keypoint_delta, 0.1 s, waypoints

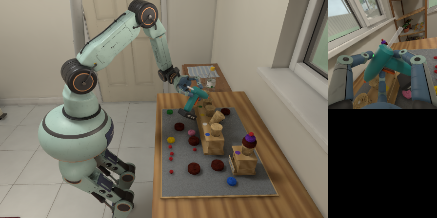R 137 506 881, 54 3 -84, -53 79 -31, 52, tips 0 -32 145, 30 17 146, -32 18 146. Base. Camera 1487, -2 56 83, 100 3 0

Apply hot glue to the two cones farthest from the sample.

R505495438468511478488492498t500501500i495496498m507499499 B500500500
